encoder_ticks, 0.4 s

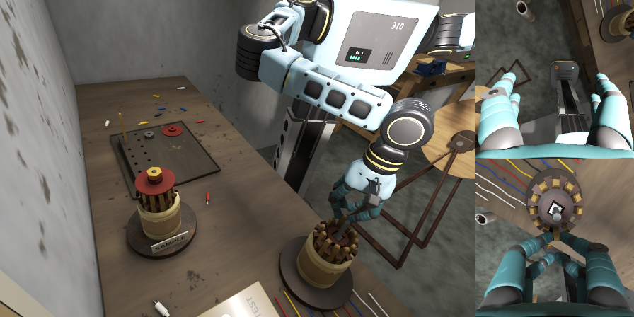R joints 80 36 -87 86 -98 87 -11, 524 -166 1011, -1 -2 -100, -50 -87 2, 7, tips 19 -9 131, 19 14 131, -19 6 130, -19 -7 130. L joints 121 43 -93 104 -64 101 -27, 421 151 1259, 0 0 -100, 0 -100 0, 112, tips 19 66 131, 19 -66 131, -19 -66 131, -19 66 131. Torso joints 808. Base. Camera 819 -469 1390, -76 13 -63, 7 99 11
2960,2459,1053,3023,932,3040,1928,7,19,-9,131,19,14,131,-19,6,130,-19,-7,130,3421,2540,987,3233,1320,3200,1740,112,19,66,131,19,-66,131,-19,-66,131,-19,66,131,808,0,0,2048

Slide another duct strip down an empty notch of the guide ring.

2977,2501,1065,3073,946,3063,1933,21,19,-17,131,19,19,131,-19,15,130,-19,-15,130,3422,2540,988,3234,1320,3200,1741,112,19,66,131,19,-66,131,-19,-66,131,-19,66,131,808,0,0,2048
